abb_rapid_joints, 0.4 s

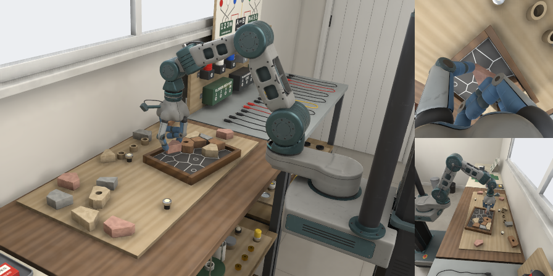R joints -2 -2 22 102 0 56 96, 614 32 93, -1 0 -100, -5 -100 0, 58, tips 0 -38 157, -23 0 97, 0 39 158, 15 0 130. Torso joints 565. Base. Camera -81 1128 719, 41 -81 -42, -88 -48 6
MoveAbsJ [-2.0,-2.0,22.5,101.6,0.3,56.4,96.4], vmax, fine, tool0;
g_MoveTo 57.7;
Set_thumb [0.0,-37.5,157.3];
Set_index [-22.8,0.0,97.0];
Set_middle [0.0,39.2,158.3];
Set_ring [14.7,0.0,129.6];
Set_torso [565.1];
Set_base [0.0,0.0,0.0];

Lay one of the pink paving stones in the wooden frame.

MoveAbsJ [-4.6,-0.9,25.8,98.8,-0.2,55.3,105.4], vmax, fine, tool0;
g_MoveTo 42.8;
Set_thumb [0.0,-25.7,153.6];
Set_index [-23.4,0.0,99.0];
Set_middle [0.0,18.7,151.4];
Set_ring [17.2,0.0,127.0];
